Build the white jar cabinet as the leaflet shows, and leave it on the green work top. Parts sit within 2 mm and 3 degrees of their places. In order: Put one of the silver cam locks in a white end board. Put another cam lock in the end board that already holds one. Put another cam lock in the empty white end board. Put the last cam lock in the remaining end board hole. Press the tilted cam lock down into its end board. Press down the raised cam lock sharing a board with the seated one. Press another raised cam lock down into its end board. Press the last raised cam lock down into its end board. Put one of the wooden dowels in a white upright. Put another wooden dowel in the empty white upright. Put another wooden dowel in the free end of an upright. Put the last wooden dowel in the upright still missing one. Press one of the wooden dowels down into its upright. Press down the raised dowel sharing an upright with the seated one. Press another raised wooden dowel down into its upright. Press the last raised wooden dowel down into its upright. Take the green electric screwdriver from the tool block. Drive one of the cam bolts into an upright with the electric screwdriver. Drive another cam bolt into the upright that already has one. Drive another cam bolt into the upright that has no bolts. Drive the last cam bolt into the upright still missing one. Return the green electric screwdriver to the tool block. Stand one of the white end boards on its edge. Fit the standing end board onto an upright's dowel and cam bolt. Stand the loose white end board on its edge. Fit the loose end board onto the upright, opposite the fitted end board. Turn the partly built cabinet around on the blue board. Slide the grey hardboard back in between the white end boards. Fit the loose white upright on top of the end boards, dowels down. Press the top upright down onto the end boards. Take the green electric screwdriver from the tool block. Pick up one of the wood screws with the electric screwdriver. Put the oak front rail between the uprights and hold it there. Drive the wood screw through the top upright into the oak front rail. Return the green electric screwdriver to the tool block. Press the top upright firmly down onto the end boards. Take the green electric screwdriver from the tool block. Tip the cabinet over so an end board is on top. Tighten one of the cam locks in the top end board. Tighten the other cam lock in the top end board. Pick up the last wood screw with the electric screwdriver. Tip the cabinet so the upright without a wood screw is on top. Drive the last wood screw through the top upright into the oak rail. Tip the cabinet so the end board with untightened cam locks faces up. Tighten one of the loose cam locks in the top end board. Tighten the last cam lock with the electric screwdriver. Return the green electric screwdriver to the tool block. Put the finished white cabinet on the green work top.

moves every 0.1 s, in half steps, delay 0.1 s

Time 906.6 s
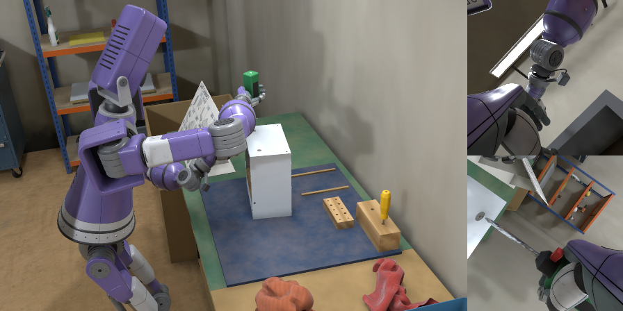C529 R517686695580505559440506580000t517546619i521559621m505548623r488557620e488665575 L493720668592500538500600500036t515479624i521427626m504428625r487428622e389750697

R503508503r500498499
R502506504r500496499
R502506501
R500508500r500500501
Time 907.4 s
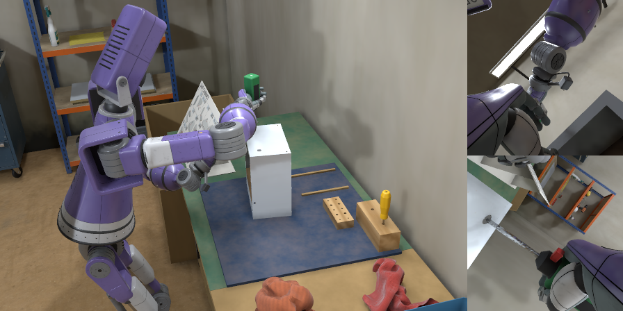C529 R517689695580505559441506580000t516546619i521559621m505548623r487560621e488668575 L493720668592500538500600500036t515479624i521427626m504428625r487428622e389750697

Ri500495499r501492497
Rt506535476
Rr500498499
Rr499504502
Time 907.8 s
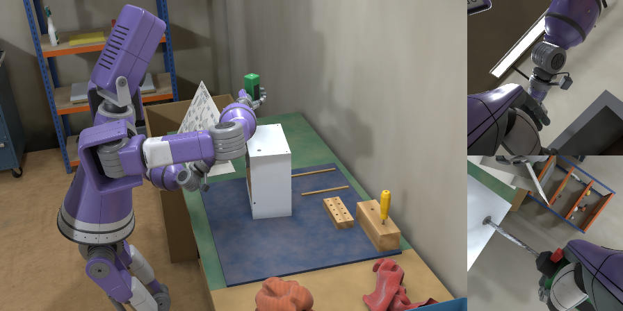C529 R517689695580506559441505580000t516546619i521559621m505548623r488555619e488668575 L493720667592500538500600500036t515479624i521427626m504428625r487428622e389750697

hold
Rt506535477r500502501
Rr500502500
hold
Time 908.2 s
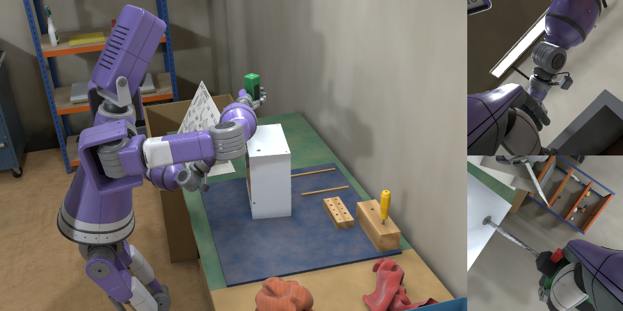C529 R517689696580506560440505580000t516546619i521559621m505548623r488559621e488668575 L493720667592500538500600500036t515479624i521427626m504428625r487428622e389750697

R500512500r500499500
R500504500r500495498
R500494500
R498488499r500502500
R498482499i499494498m501487493r500505502
